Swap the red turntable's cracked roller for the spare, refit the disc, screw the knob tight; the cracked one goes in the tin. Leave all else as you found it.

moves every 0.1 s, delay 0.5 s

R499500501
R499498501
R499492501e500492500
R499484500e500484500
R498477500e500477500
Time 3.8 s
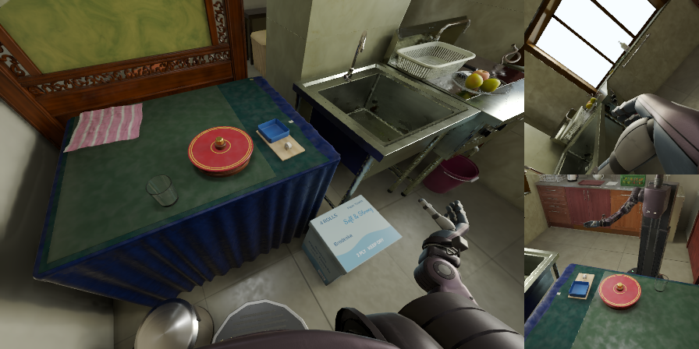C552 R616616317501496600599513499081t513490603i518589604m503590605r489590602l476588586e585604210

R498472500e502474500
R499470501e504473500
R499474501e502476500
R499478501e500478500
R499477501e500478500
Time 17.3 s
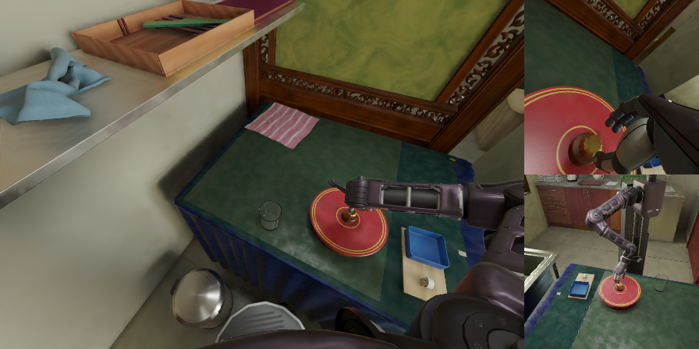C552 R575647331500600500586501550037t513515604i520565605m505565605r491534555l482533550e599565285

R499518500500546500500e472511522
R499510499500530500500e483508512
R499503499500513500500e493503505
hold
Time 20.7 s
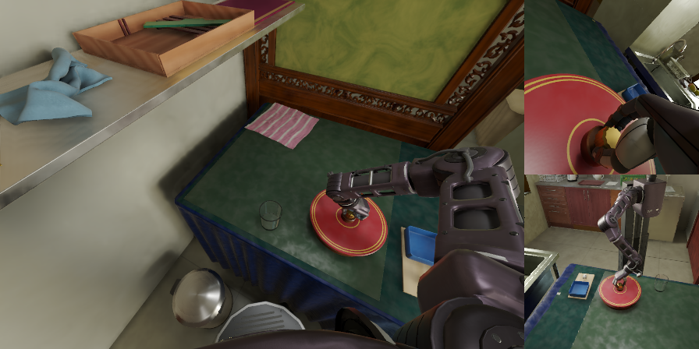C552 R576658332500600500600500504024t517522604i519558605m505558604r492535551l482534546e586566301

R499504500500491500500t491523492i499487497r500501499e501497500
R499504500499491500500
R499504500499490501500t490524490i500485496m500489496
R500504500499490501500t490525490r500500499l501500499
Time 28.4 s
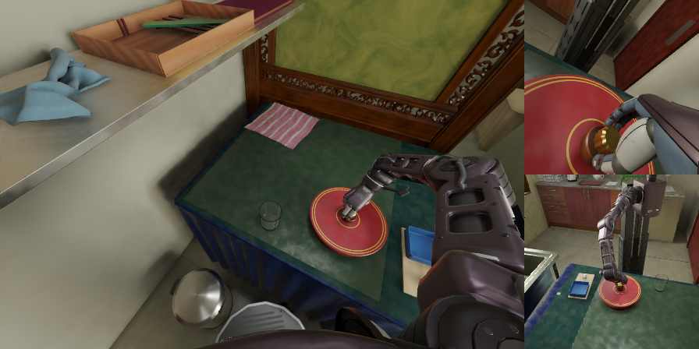C552 R576658332500600500405500468037t512515604i520564605m505564606r492534551l482534546e590569296

R498499499500557500500r500500502l501500501
R498498500501557501500
R498498501501557501500e504492494
R499498500501557500500r500500501l500499501e503502493
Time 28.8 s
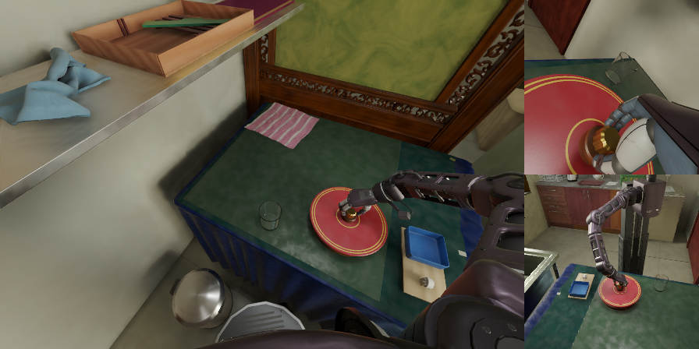C552 R576657332501600500410501543037t512515604i520564605m505564606r492534553l482533549e602565282

R500500498499558499500e501513494
R501500498499558499500
R501500499500557499500
R500500501500557499500
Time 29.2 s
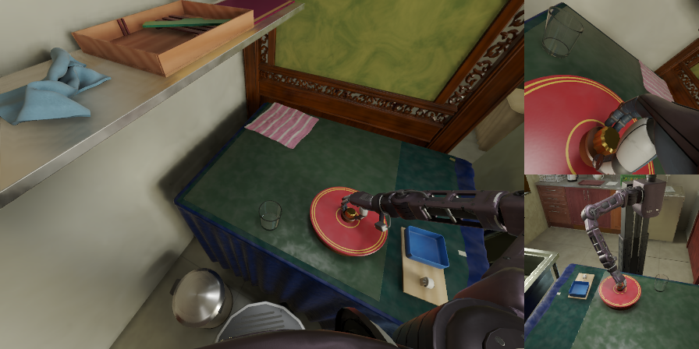C552 R575657332499600501455499589037t512515604i520564605m505564606r492534555l482533550e606560277

R499500501500557499500
R499499501500557499500e476514531
R499499501500557499500e474510532
R499499501500557499500e469498539
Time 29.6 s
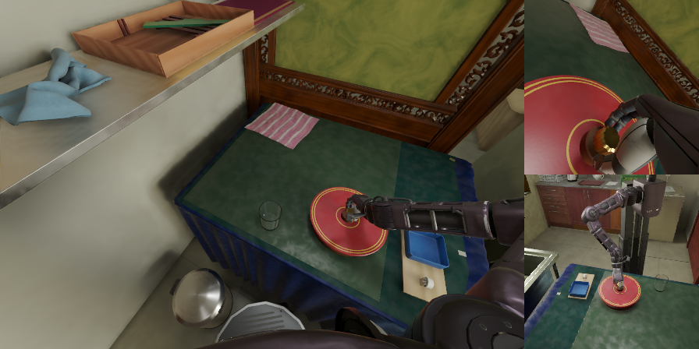C552 R576657332500600500539500592037t512515604i520564605m505564606r492534556l482532550e604565277

R499500501500557499500e465488542
R500498503500557498500e464486539
R500497503500548498500e472491527
R500497503501528499500
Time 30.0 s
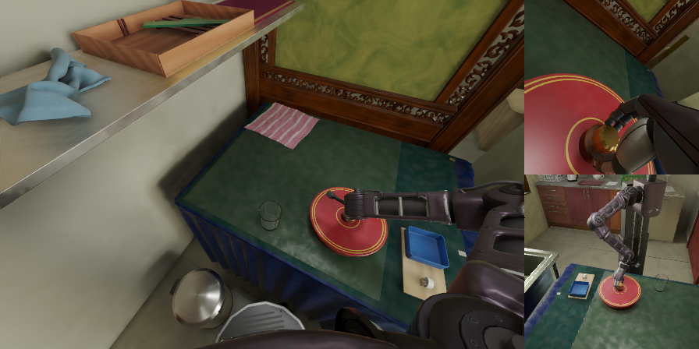C552 R576657331499600499592501540037t512515604i520564605m505564606r492534556l482532550e597571288

R500498501
hold
hold
R500500500500499500500t501505500i500495500m500495500
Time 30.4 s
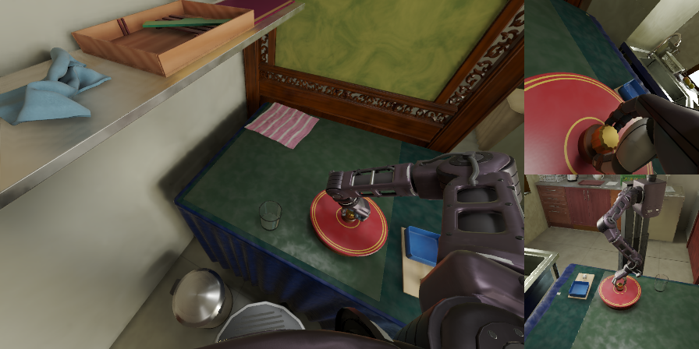C552 R576658331500600499597500478037t512515604i520564605m505564606r492534556l482532550e585567301

R500500500500498500500m500494500
R500500500500496500500i500495500m500494500
R500499499500495500500t500499500i500499500m500499500
R500499499500492500500t500505499i500498499m500498499r500500499l500500499
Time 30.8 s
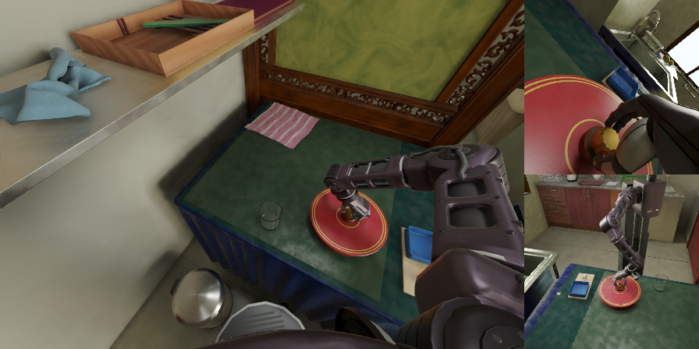C552 R576657332500600500595500469036t512515604i520564605m505564606r492534556l482532550e583566302

R499499499500486500500t501511498i499496499m500496498r500500497l501500498
R499499499500469500500t501513497i499495499m500495498
R499499499500452500500t500513497i499494499m500494498l501500498
R500500499500442500500r500500498l501500498e526495477
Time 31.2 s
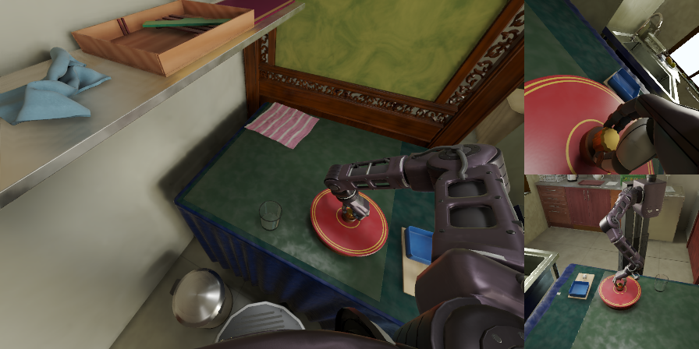C552 R576657332500600500597500474029t513517604i520559605m505559606r492534556l482532550e584566302

R499500499500439500500t500514497i500493499m500493498r500500498e534503464
R499500499500439500500r500500498l500500498e538509453
R500499499501438500500r500500498l500500498
R500499499501439500500t499514497r500500498l500500498e529496457
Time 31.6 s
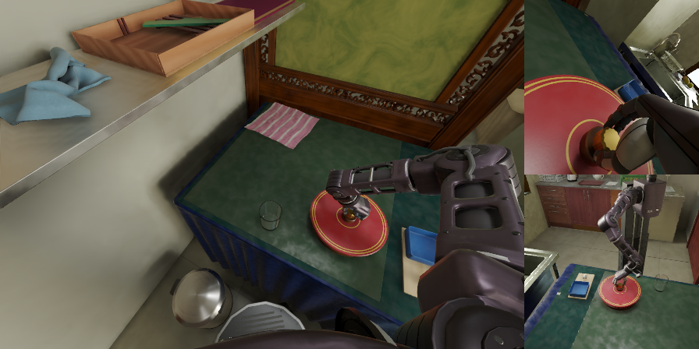C552 R576657332500600499598500520026t514520604i520558605m505558605r492534553l483533548e588565299

R500499499501438500500
R500499500500438500500m500494498r500501498l500501498
R500499500500438500500
R500499500500438501500
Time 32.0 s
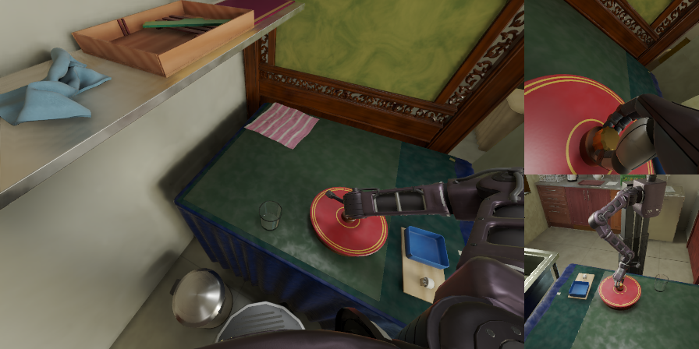C552 R576657332500600499561500579025t514520604i520557605m505557605r492534551l483533546e600566285

R500499500501439501500e494490515
R499499501501438501500r499501499l500501500e490498519
R499499501500438500500e488511519
R500499500499438499500
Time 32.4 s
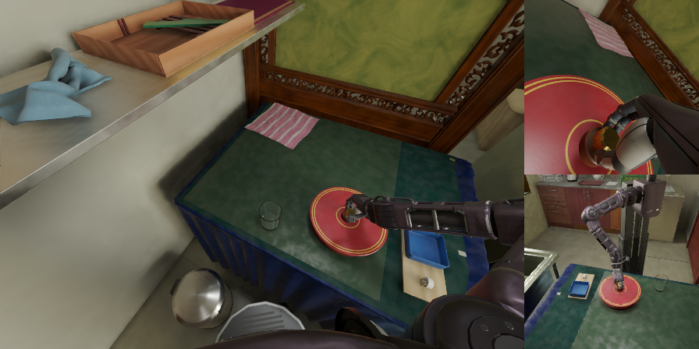C552 R576657332501600500484501599025t514520604i521557605m505558605r492534548l482533544e606563274

R500500500499439499500
R500500500500439499500
R500499500500439500500
R500499500499439500500
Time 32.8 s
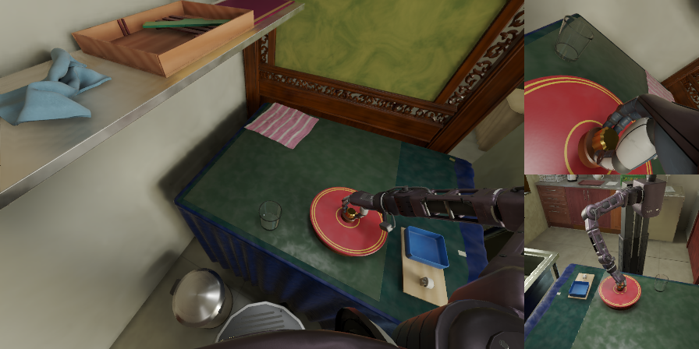C552 R576657332500600501411499546025t513520605i521557605m505557605r491535547l482534543e603562280

R499499500499438500500
R499500500500439499500
R499499500500443499500e464499527
R499499500500462499500
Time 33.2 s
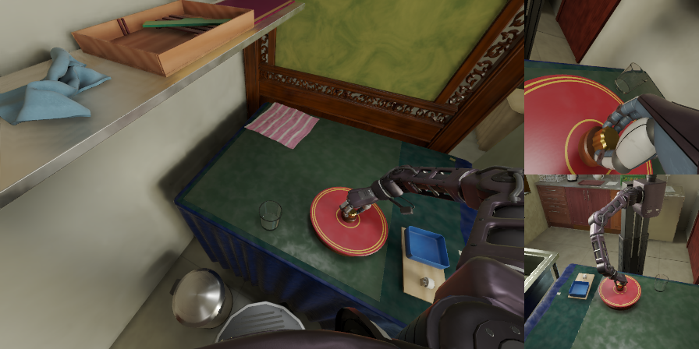C552 R576657332500600501403500477025t513521604i521558606m505558605r491535547l482534543e594568292

hold
R500499499500497500500
Rt501512497i498493498r500501499l500501499
hold
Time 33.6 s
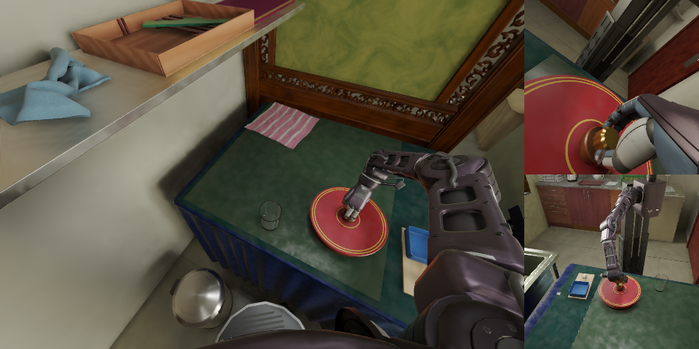C552 R576657332499600500456500410025t512521604i521558606m505558605r491535547l482534543e580572303

Rt501506499i499496499m500496499
R499500499501502500500t501500500i501500500m500499500r500499501l500499501
R499500499501504500500t500498500i501502500m500502500
R499500499500505500500t500496500i500504500m500504500
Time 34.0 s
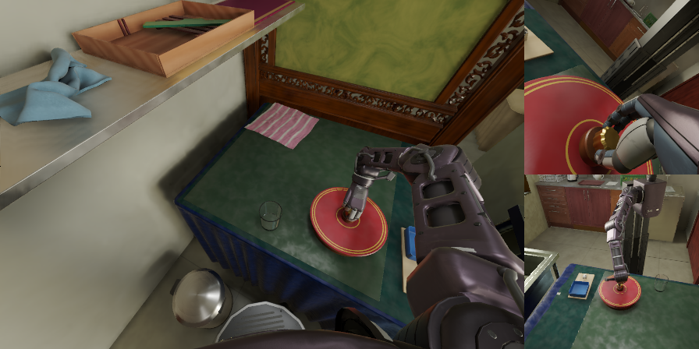C552 R576657332499600500463499407025t512521604i520558605m505559605r491536547l482535543e577571305

R499500499500516500500t500495500i500506500m500506500r500500501l500500501
R499500499500534500500i499505500r500499503
R499499499500550500500i499502500m500502500l501499504
R500499498500556500500m500499500r500498503
R500499498500557500500r500500505l500500502e539493466
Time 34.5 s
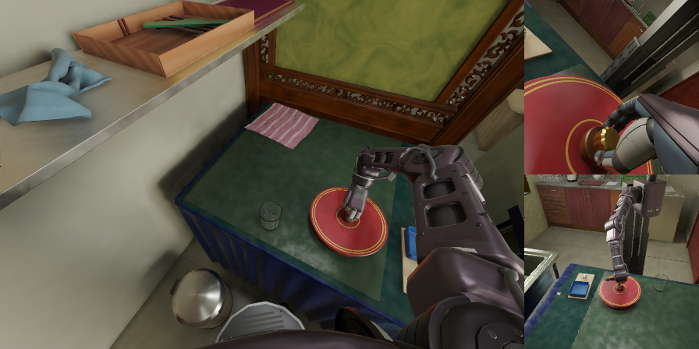C552 R576657332499600500460500408029t512519605i521559606m505560606r491535548l481534543e578571305

R499498499500557500500r500500504l500500501
R498498499501557501500t501500500l500500501
R498498499501558501500
R499499499501558500500r500500501l500500501
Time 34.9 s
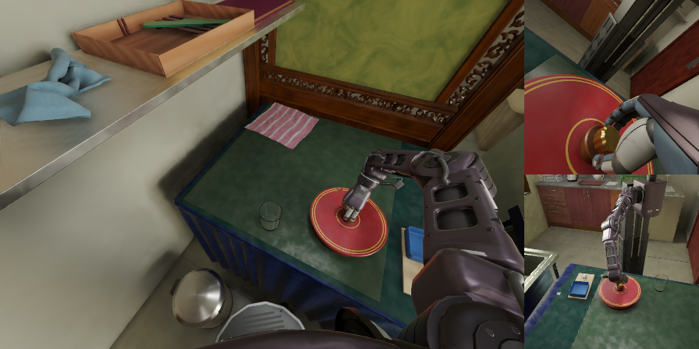C552 R576658332500600500417500444038t512514605i520564606m505565606r492534551l482533547e586570299

R499499499500557500500l500500501
R499499499500557500500
R498498500501557501500
R498498501501557500500l501500501e504494493
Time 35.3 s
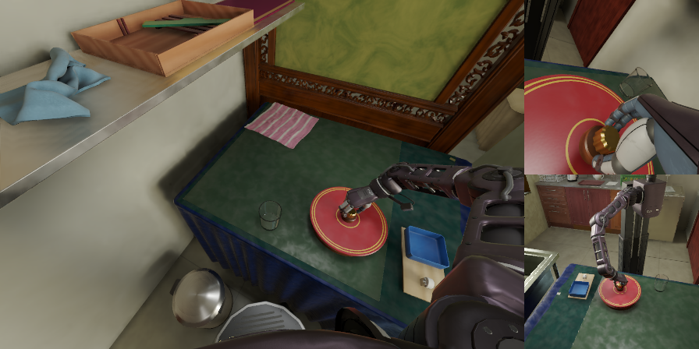C552 R576657332500600500400500508037t512514605i520564606m505564606r492534555l482533548e600566285

R499499500501557500500
R501501497499557499500e500513496
R501500499500557499500l500499500
R500499500500557499500
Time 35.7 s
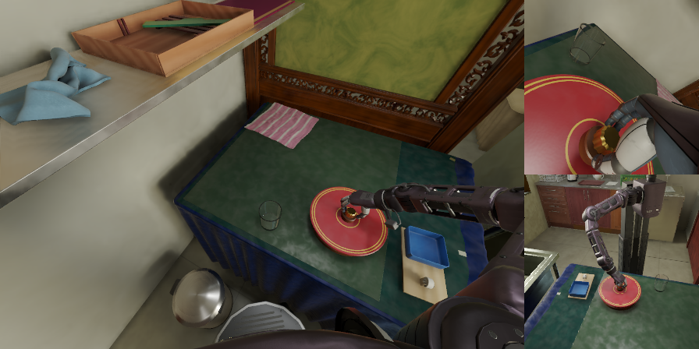C552 R576657332500600500441500581037t513514605i520564606m505564606r492534556l482533549e605561277

R499499501500557499500
R499500501500557499500e480512529
R499500501500557499500e475511533
R500499501500557499500
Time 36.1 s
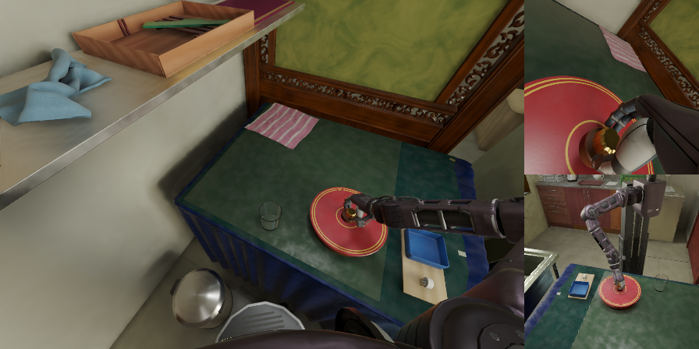C552 R576657332500600500513500599037t513514605i520564606m505564606r492534556l482533550e605564276

R499499501500557499500e470501535
R499499501500558499500e466491539
R500498503500557499500e465485538
R500498503500546499500
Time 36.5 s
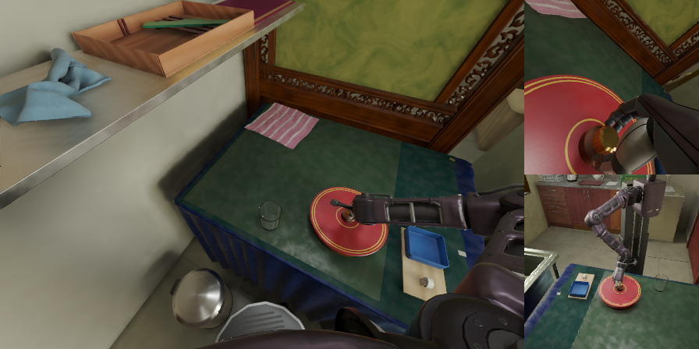C552 R576657332500600499572501569037t513514605i520564606m505564606r492534556l482533550e598569286

R499498503501525499500e486496512
R500498501
R500498500501501500500
hold
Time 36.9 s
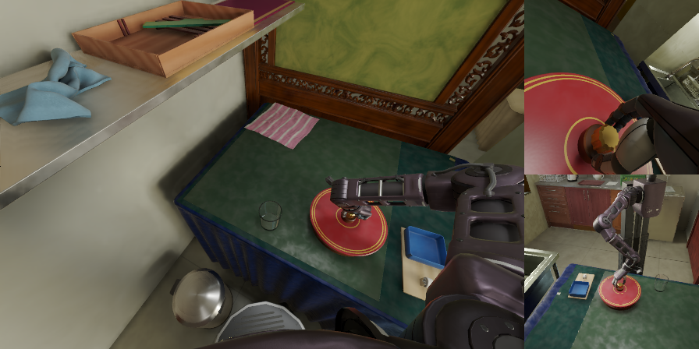C552 R576657331499600499600500491037t513514605i520564606m505564606r492534556l482533550e587567299

Rt500505500i500495500m500494500
R500500500500499499500
R500500500500498499500t500505500i500494500m500494500
R499499499500496500500t500505500i500496500
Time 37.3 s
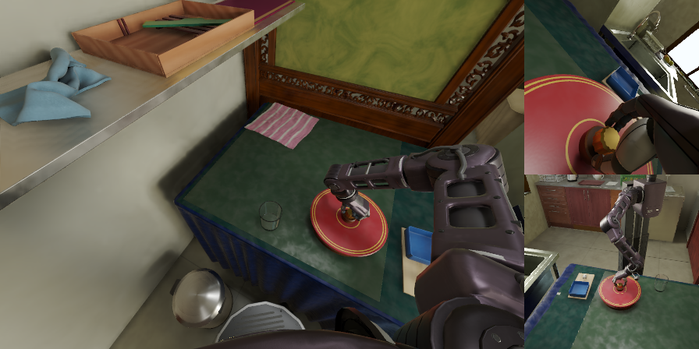C552 R576657332500600500595500469037t513514605i520564606m505564606r492534556l482533550e583567302

R499499499500495500500t500505499i500498499m500498499
R499499499500492500500t500509498i500497499m500495498r500500498l500501498
R500500499500486500500t500510497i500496498m500494497l501500498
R500499499500469500500i500496499m500495498r500500497l501500498
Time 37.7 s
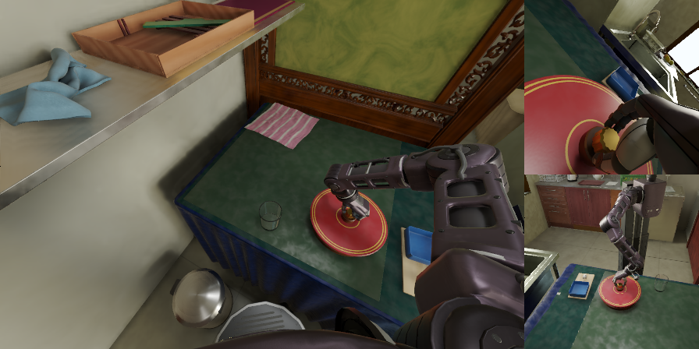C552 R576657332500600500595500470029t513518605i520559606m505558606r492534556l482533550e583567302

R500499499500452500500t500511498i499495499m500494498l501500498
R499499499500442500500t500512498r500500498e527497476
R499499499500439501500t500514497i499495499m500493498r500500498l500500498e535504463
R499499499500439501500t500515497i499494499r500500498l500500498e539509452
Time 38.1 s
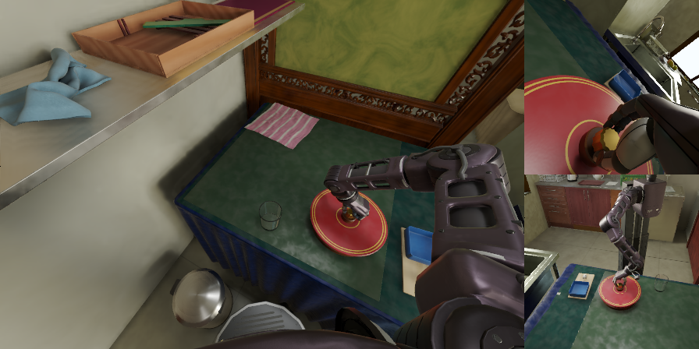C552 R576657332500600499597500478026t513519605i520558605m505558605r492534555l482533549e584566302

R500499499501439500500t500515496m500492497r500500498
R500499499501439500500r500500498l500501498e528497458
R499499499501438500500t499515496r500501498
R500499500501439500500i499493498
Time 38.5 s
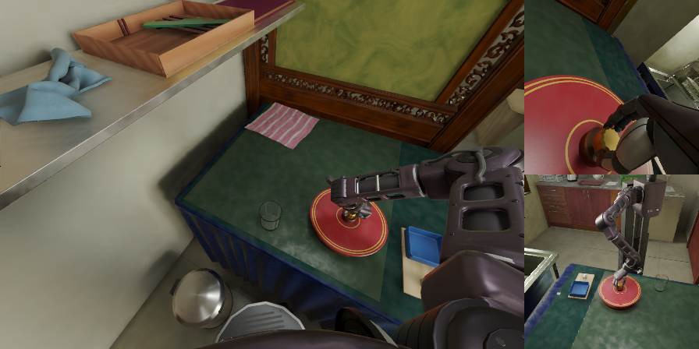C552 R576657332500600499588501548025t514519604i520557605m505557605r492533552l482533546e593565293

R500499499501438500500
R500499499500438500500
R500499500500438501500r500501499l500501499
R500498501500439501500e490497519
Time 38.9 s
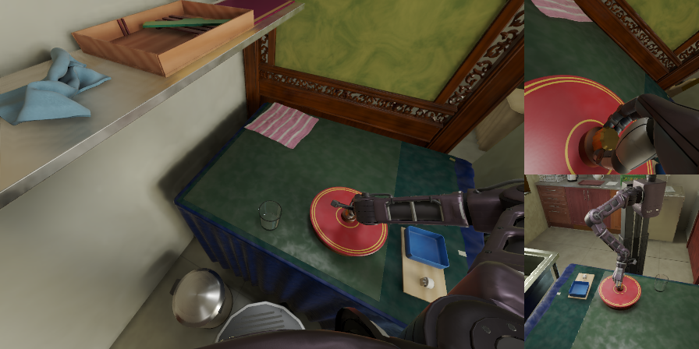C552 R576657332501600499535501594025t514520604i520558605m505557605r492533549l482534544e605564278

R500498501500439500500e489512517
R500499499499439499500
R500499499500439499500t498515496r499501499
R500498500500440500500
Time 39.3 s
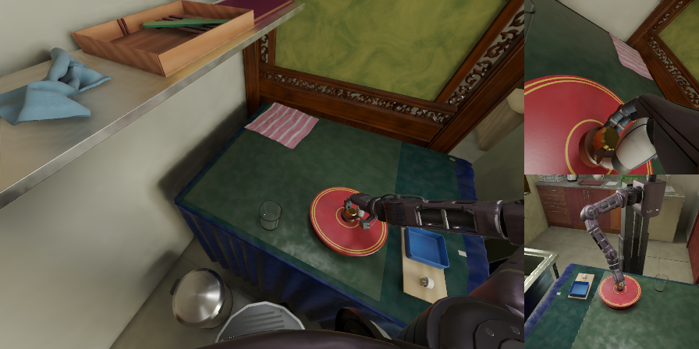C552 R576657332501600500454500589025t513521604i520558605m505558605r492534549l482534543e605560277

R500498500500439500500
R500498500500439500500
R499498500500439499500
R499497500500439499500e463506530
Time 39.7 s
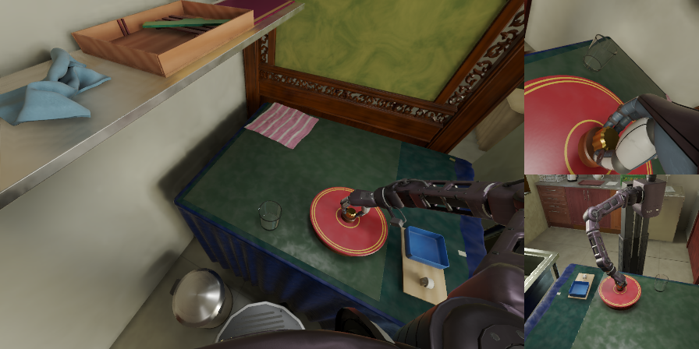C552 R576657332500600501404500527025t513520604i520558605m505558605r492535548l482535543e600565285

R499497500500443499500e464496529
R499497500499461500500t501513497m500490497
hold
hold
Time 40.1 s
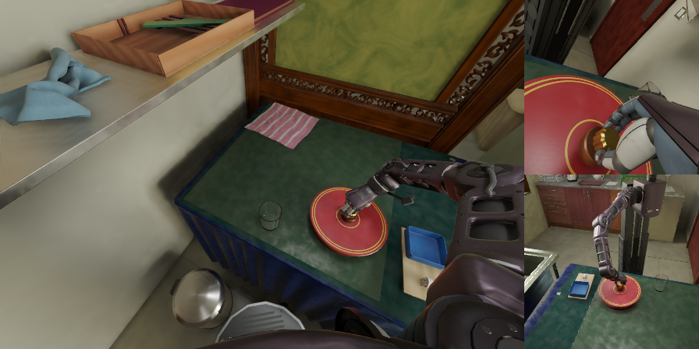C552 R576657331499600501420500440025t512521604i520558605m505558605r491536547l482535543e587571298

R499497499501500500500
hold
hold
hold
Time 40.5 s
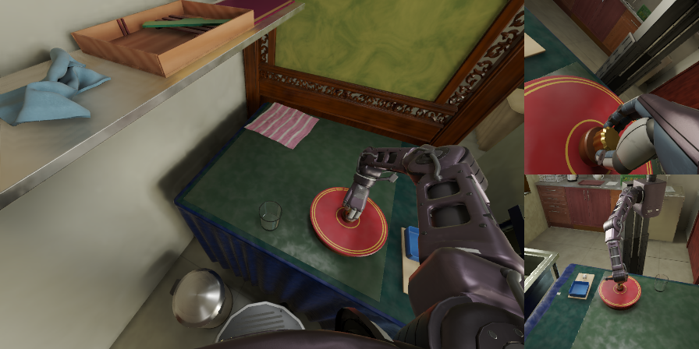C552 R576657332499600499463499407025t512521604i520558605m505558606r491536547l482535543e577570305

R499499499500502500500t501507498i500496499m500495498
R499500499500504500500t500499500i500499500m500499500
R499500499500505500500t500498500i500502500m500502500
R499500499501508500500t500496500i500504500m500504500
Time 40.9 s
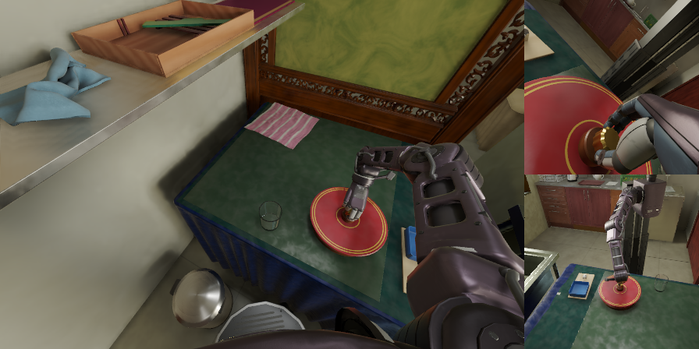C552 R576657332499600500463499407025t512520604i520558605m505558606r491536547l482535543e577570305

R499500499500524500500t500495500i500506500m500506500r500500501l500500501
R499500499500543500500t500496500i500505500r501497503l500498504
R500499499500555500500t501498500i500502500m500502499r500498505l500499503
R500499498500557500500r500499503l501499505e539495467
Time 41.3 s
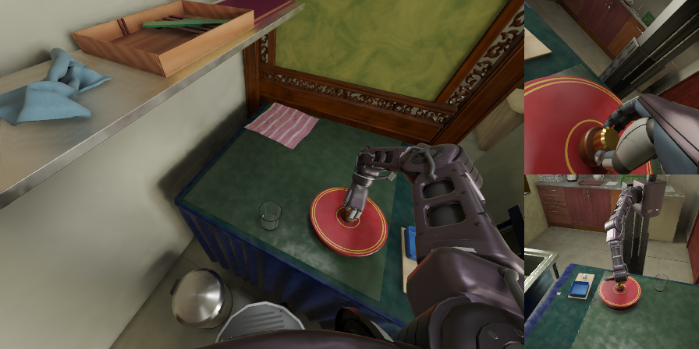C552 R576657332499600500459499409028t512518604i520559605m505559606r491536547l482535543e577570305

R499499498500557500500r500500502
R499498499500557500500r500500502l501499503
R499498499501557500500
R499499499501558500500r500500502l500500501
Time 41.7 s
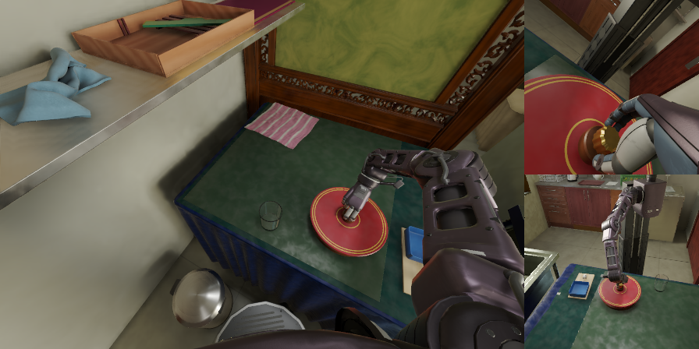C552 R576657332500600500422500437038t512514604i520564605m505565606r492533550l482534545e585570300

R499499499501558500500r500500502l500500501
R499499499500558500500
R498498499501557501500
R497498500501557501500r500500501e506489491
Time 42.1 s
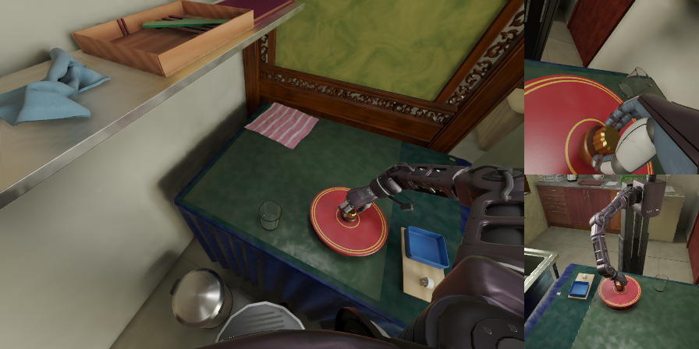C552 R576657332500600500400500507038t513514604i520564605m505565605r492533553l482533549e598566287

R498499500501557500500
R500500499499557499500e502510493
R501500499500557499500
R501500498499557499500
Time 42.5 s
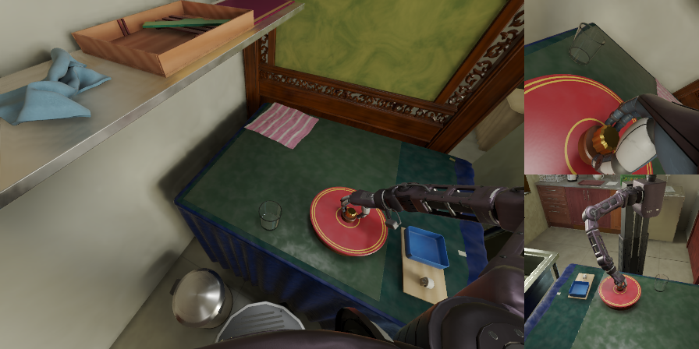C552 R576657332500600500434500575038t513514604i520564605m505565605r492533555l482533550e605561277

R500499500500556499500
R499500501500556499500
R499500501501557499500e478513530
R499500501500558499500
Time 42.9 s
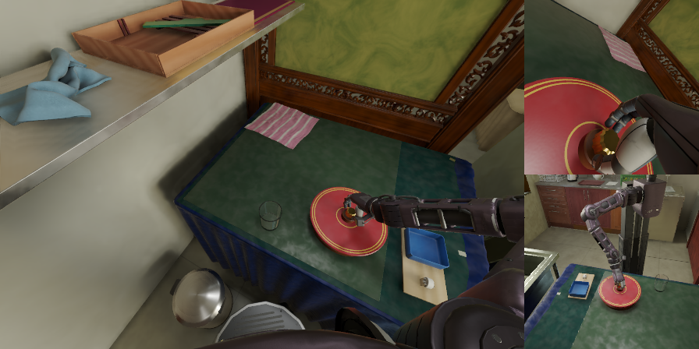C552 R576657332500600500514500599038t513514604i520564605m505565605r492533555l482533550e606563275

R499499501500558499500e471503536
R499499501500557499500e467492540
R500498502500557498500e464487540
R500497503500554498500e469489531
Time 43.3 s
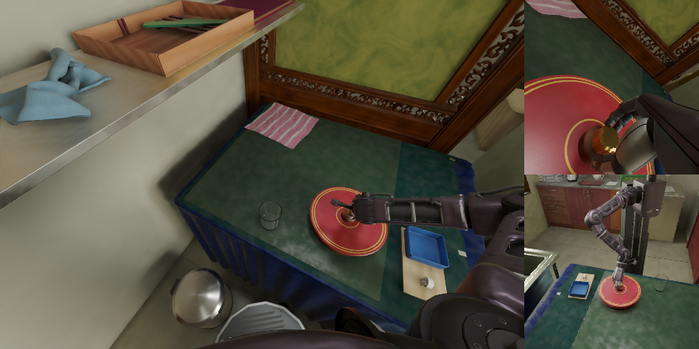C552 R576657331500600499572501570038t513514604i520564605m505565605r492533555l482533550e600569284

R499498502501537499500
R500498502
hold
R500499500500500500500
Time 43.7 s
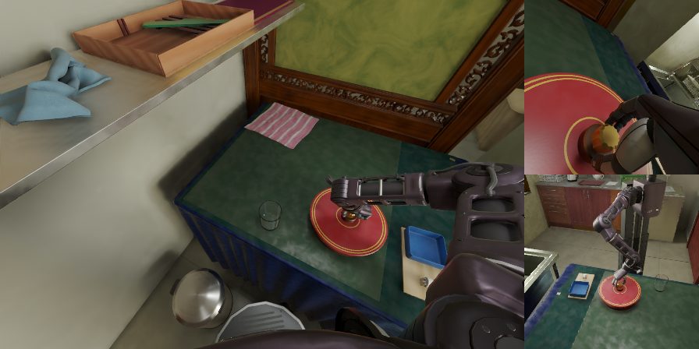C552 R576657331500600499600500501038t513514604i520564605m505565605r492533555l482533550e588568298

hold
hold
R499499500500499500500t500505500i500495500m500496500
R499499500500498500500
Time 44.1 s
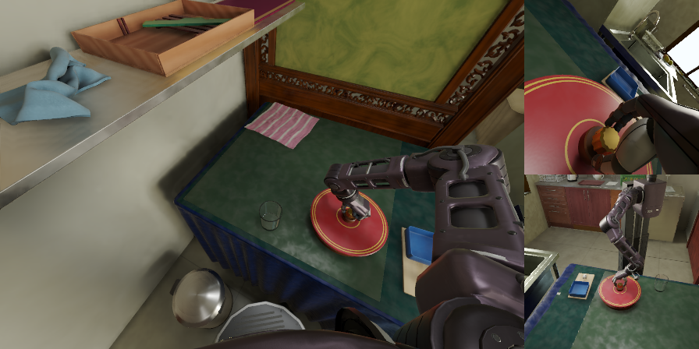C552 R576657332500600500595500469038t513514604i520564605m505565605r492533555l482533550e584567302

R500499500500496500500t500505500i500495500m500496500
R500499499500495500500t500504500i500496500m500496500
R499499499500492500500t500499500m500496500e501496500
R499500499501486500500t500504500m500499500
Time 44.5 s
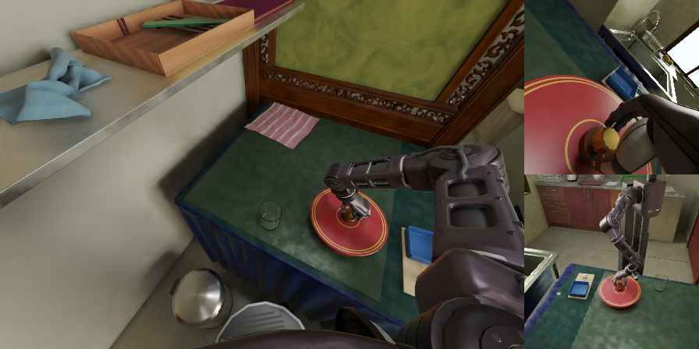C552 R576657332500600499595500469036t513515604i520563605m505564605r492533555l482533550e584567302

R499500499501469500500t500510498i499497499m500498499r500500498l500500498
R499500499500452500500t500514496i499494498m500497498
R499500499500442500500m500496498r500500497l501500498e527497476
R499500499500439500500t500513497m500495499l501500498e535505463
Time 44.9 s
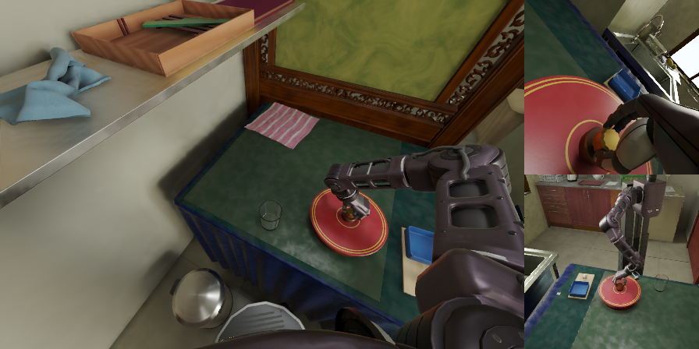C552 R576657332500600499597500475028t513518605i520558606m505559605r492533555l482533550e584566302

R500499499500439500500i499493499r500500498e540507452
R500498499501438500500r500500498l500500498
R500499499501439500500r500500498l500500498e529496457
R500499499501438500500
